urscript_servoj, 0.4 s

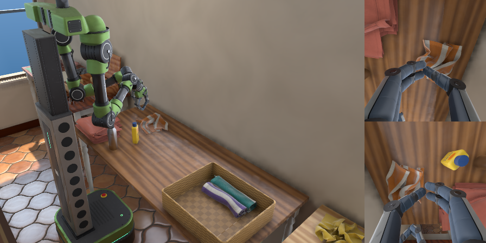R joints -31 -8 123 -21 -78 -151, 430 -62 1011, 4 0 -100, -100 1 -4, 0, tips 0 -7 143, 12 8 145, -12 8 144. L joints -24 -1 114 -17 -74 -157, 491 78 1000, 4 0 -100, 100 1 4, 0, tips 0 4 141, 12 -7 144, -12 -8 144. Torso joints 757. Base. Camera -562 -1626 1920, 57 66 -48, 76 -65 1
servoj([-0.5397, -0.1387, 2.1406, -0.3743, -1.3548, -2.6322]) # right
rq_move(255) # right
set_thumb([0.000, -0.007, 0.143]) # right
set_index([0.012, 0.008, 0.145]) # right
set_middle([-0.012, 0.008, 0.144]) # right
servoj([-0.4118, -0.0227, 1.9902, -0.2902, -1.2867, -2.7421]) # left
rq_move(255) # left
set_thumb([0.000, 0.004, 0.141]) # left
set_index([0.012, -0.007, 0.144]) # left
set_middle([-0.012, -0.008, 0.144]) # left
set_torso([0.757])
set_base([0.000, 0.000, 0.0000])

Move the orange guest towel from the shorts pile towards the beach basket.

servoj([-0.5597, -0.1508, 2.0022, -0.3790, -1.2315, -2.5715]) # right
rq_move(242) # right
set_thumb([0.000, -0.012, 0.146]) # right
set_index([0.012, 0.011, 0.147]) # right
set_middle([-0.012, 0.011, 0.146]) # right
servoj([-0.3518, -0.0077, 1.8272, -0.2539, -1.1424, -2.7612]) # left
rq_move(243) # left
set_thumb([0.000, 0.012, 0.145]) # left
set_index([0.012, -0.011, 0.147]) # left
set_middle([-0.012, -0.011, 0.147]) # left
